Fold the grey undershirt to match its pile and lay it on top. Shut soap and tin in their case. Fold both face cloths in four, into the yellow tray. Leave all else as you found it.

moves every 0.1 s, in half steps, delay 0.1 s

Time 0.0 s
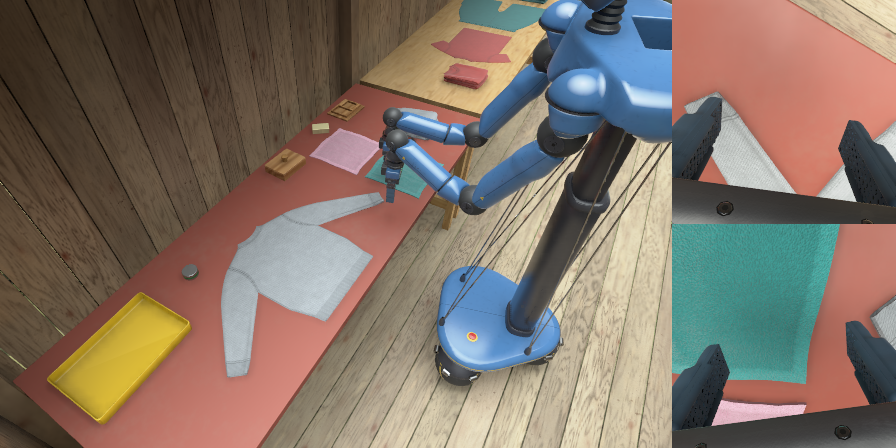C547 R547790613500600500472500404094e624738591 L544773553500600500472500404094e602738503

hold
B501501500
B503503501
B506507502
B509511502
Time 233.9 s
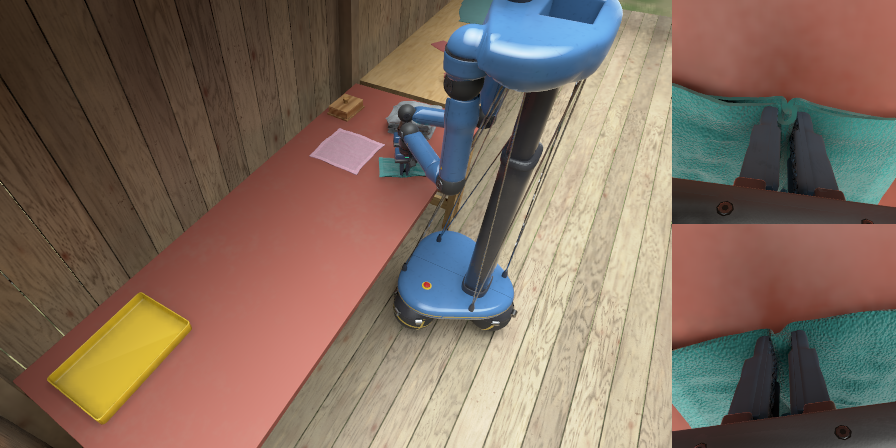C547 R567809644499599489600500495014e646752639 L565809621500599511400500505013e592751540

R500504500
L499508498497500499500
R500504500500500500494 L501506497497500499495
hold
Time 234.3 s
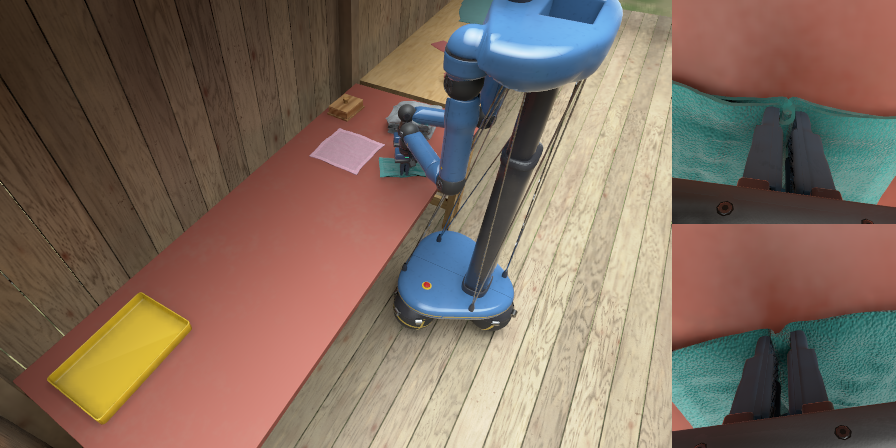C547 R567809643499599489600500495013e646752639 L565809622501599510400500505010e592751540

L499508498
hold
hold
L499506498
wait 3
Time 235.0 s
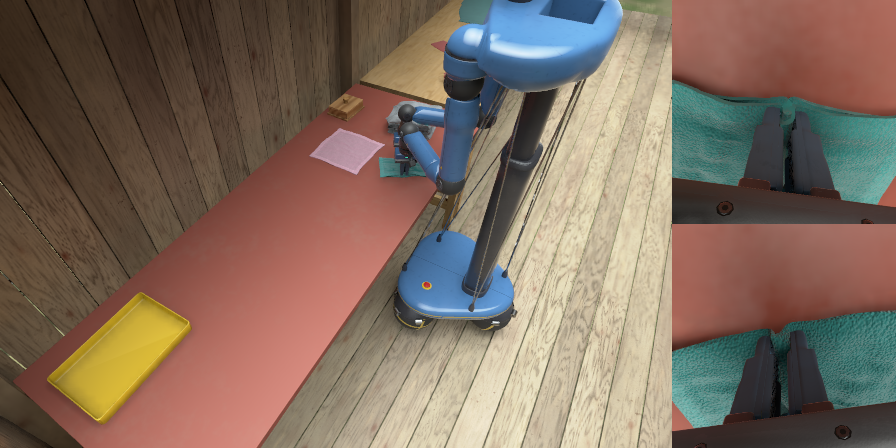C547 R567809643499599489600501495012e646752639 L565809622501599510400500505010e592751540

hold
R499492503 L501494497501500502500
R499478503501502502500 L499480496502502503500
R501462502504502502500 L499466498503502505500
R501450502505502504500 L499452498503502505500
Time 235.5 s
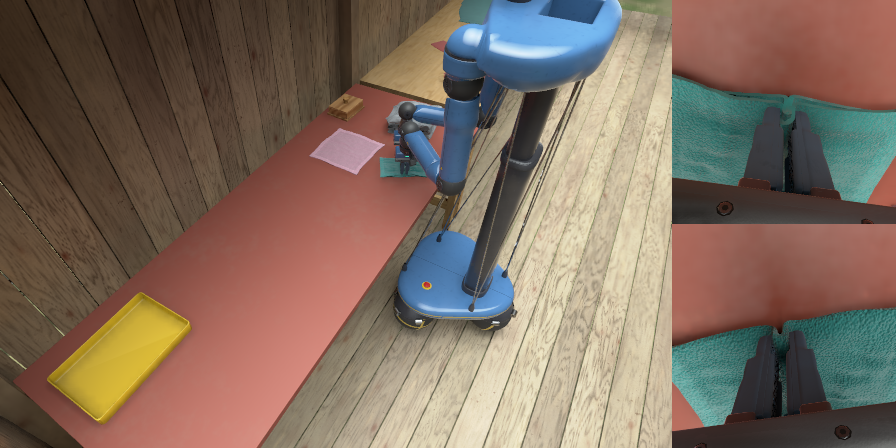C547 R567806644498599490600501494011e647752639 L565806621499599512400498506009e592751539

R499442503504502507500 L498442497504502507500
R496438505505502508500 L494438499504502509500
R488436508507504510500 L488436503505502511500
R482436509508504512500 L481436508506502513500
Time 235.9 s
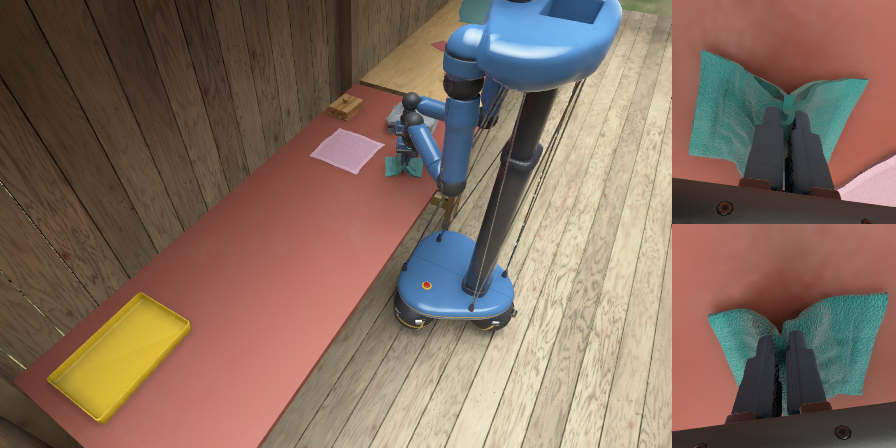C547 R566792644492599493599507492011e648752639 L564793621494599515401492507009e593751538

R477444512509504511500 L473444510506502513500
R475454514507506510500 L470454512505504511500
R469464515507508510500 L465464513505506511500
R463470517507508510500 L458470516505508511500
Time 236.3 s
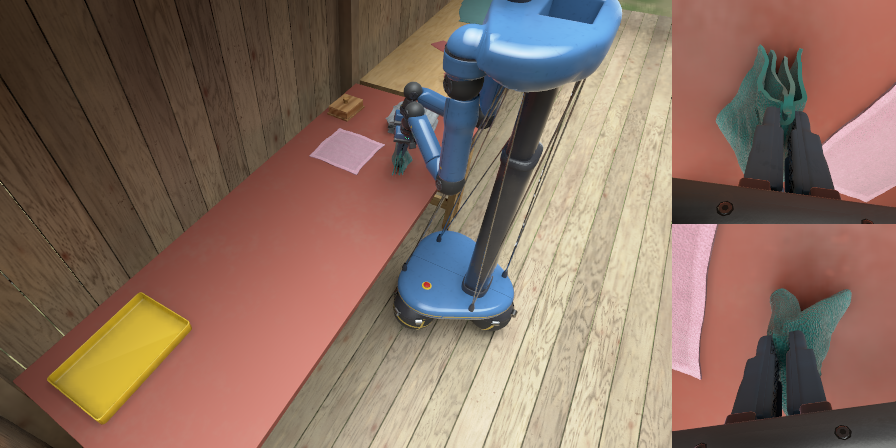C547 R561781647484599499598516489011e645752639 L559781624486597520402484509009e592751540

R458474520505510511500 L451474520505508511500
R451476524505512511500 L443476523503510512500
R448480527505512511500 L440480525503512512500
R445482526505514511500 L438482526502512511500
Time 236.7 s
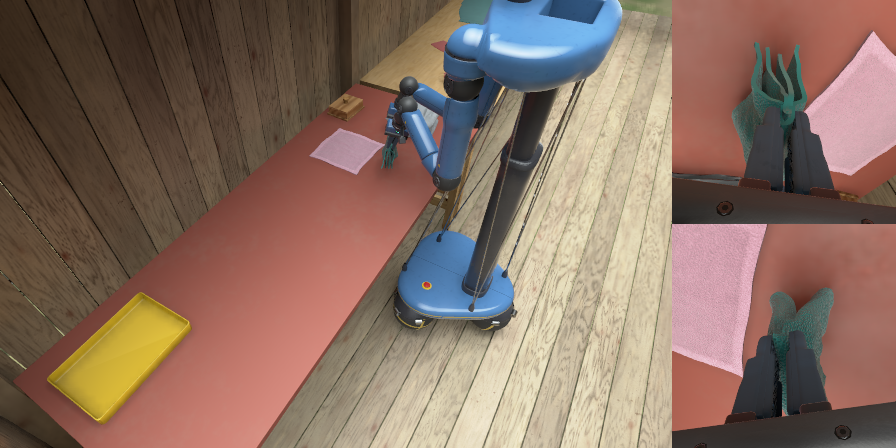C547 R551775651476597504595524482011e639751640 L547776628480595525404476515009e590752546

R447486525502514511500 L435484525502512511500
R448488527502512511500 L435486525500512512500
R450490525502512511500 L438490526500510512500
R450492523501512509500 L441492524501510509500
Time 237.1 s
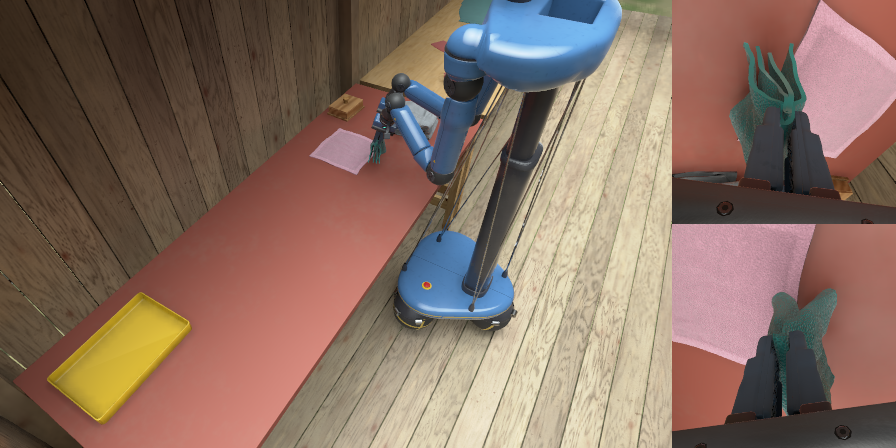C547 R540772656469595508591531474011e631750642 L534772634475593528408468523009e586751554

R450494523503512508500 L441492524501510509500
R450494523503512508500 L441492524499510510500
R450494523501510509500 L441494524499510510500
R451494524501510509500 L441496526501510509500
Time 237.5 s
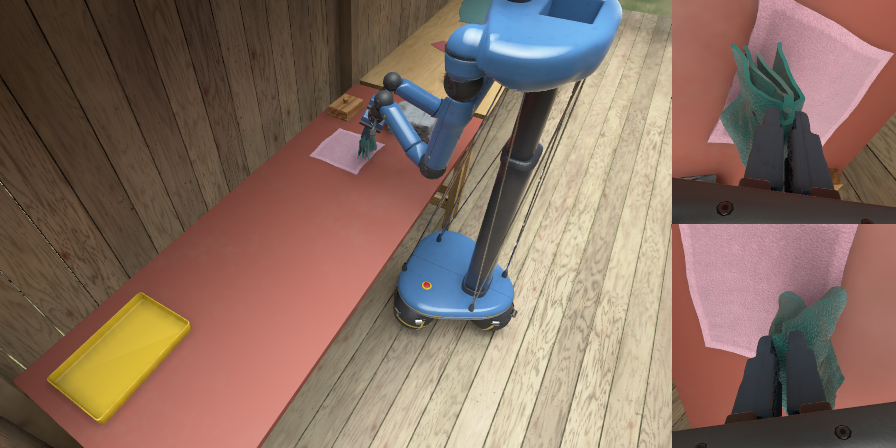C547 R529771661465593511587537466011e623748643 L521771640472591530412463530009e580750561

R451496524500510507500 L441496526501510509500
R450496523500512507500 L441494526499510510500
R449496521500512507500 L441496524499510510500
R449498521500510507500 L441496524498510508500
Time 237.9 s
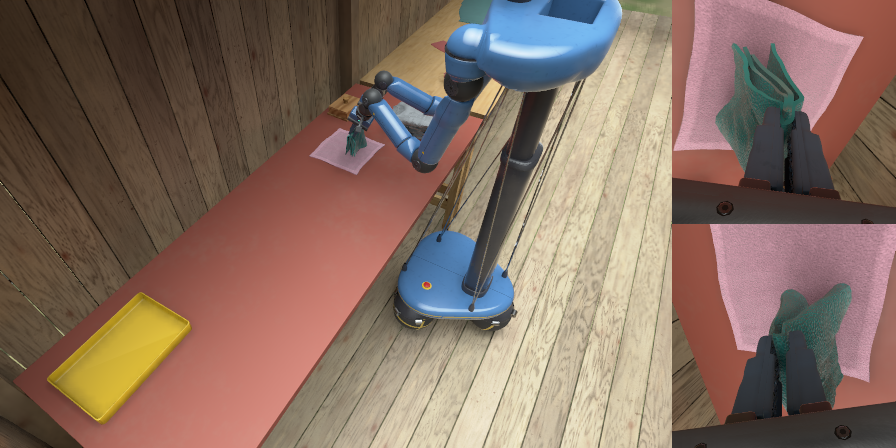C547 R518770666461591514581541459011e615745645 L508770645468589532417458536009e574748568

R450498523498510508500 L441496526500510507500
R450498523498510508500 L441498526500510507500
R450498523500510507500 L441498526500510507500
R450498523500510507500 L441498526500510507500
